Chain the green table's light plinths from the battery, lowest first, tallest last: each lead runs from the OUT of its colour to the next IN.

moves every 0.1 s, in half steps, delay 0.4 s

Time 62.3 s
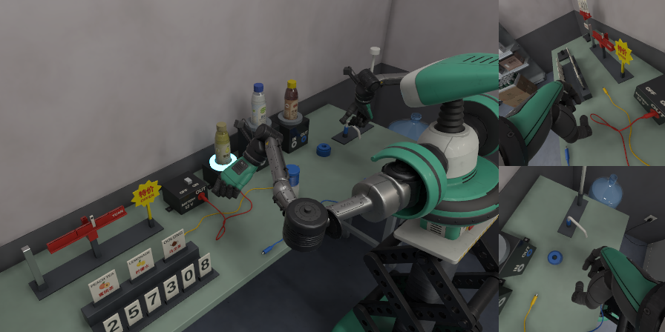C536 R593715599447584491565547559015t518526606i517568608m507543574r490541566l478539560e679676615 L488713503479595521571500570014t518474606i517432608m506457574r490460566l479461560e536678428

hold
hold
hold
hold
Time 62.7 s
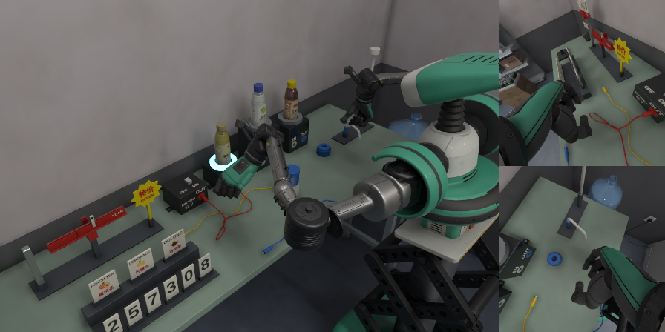C536 R592715599447585492566547559015t518526606i517568608m507543574r490541566l478539560e679676615 L487714503479595521571500570014t518474606i517432608m506457574r490460566l479461560e536678429

R501500503500498500500
R515500521504490500500
R531500545509480499500
R543500559512472498500
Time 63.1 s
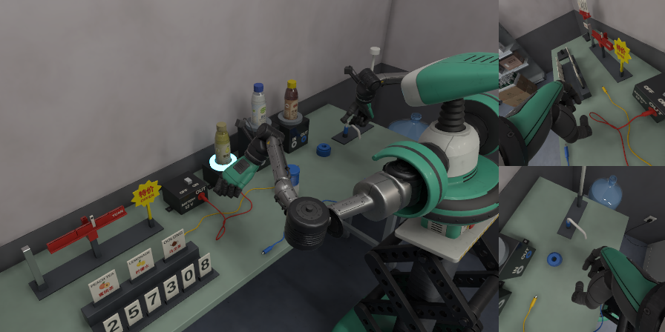C536 R593715599447584492566547559015t518526606i517568608m507543574r490541566l478539560e679676615 L488713503479595521572500570014t518474606i517432608m506457574r490460566l479461560e537678429

R547502565512470498500
R546502567512468498500
R546500567513468499500
R546500567513468499500
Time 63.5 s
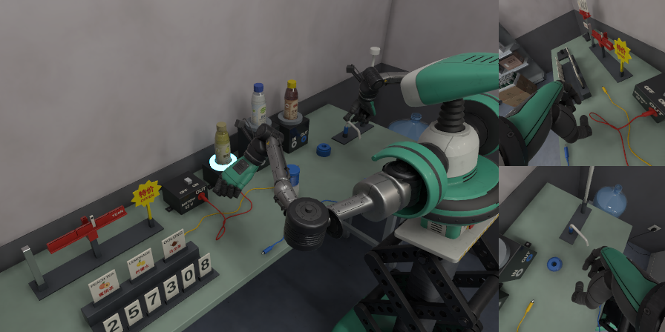C536 R598715607449585489557543570015t518526606i517568608m507543574r490541566l478539560e689676615 L488713503479595521572500570014t518474606i517432608m506457574r490460566l479461560e537678429

R546500567513470499500
R546500567513470499500
R544502566513468499500
R543502563513470499500
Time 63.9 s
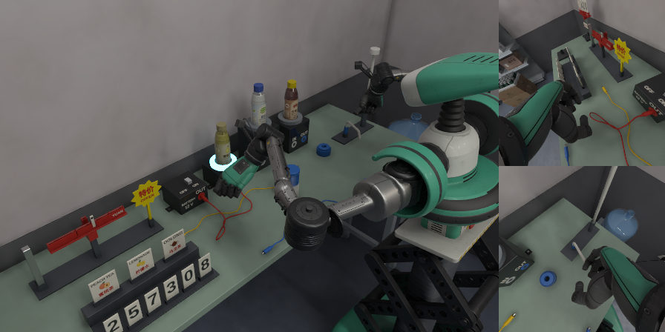C536 R608716622453587485539536585015t518526606i517568608m507543574r490541566l478539560e705677611 L488713503479595521572500570014t518474606i517432608m506457574r490460566l479461560e537678429

R538500555512474498500
R525500534507484499500
hold
hold
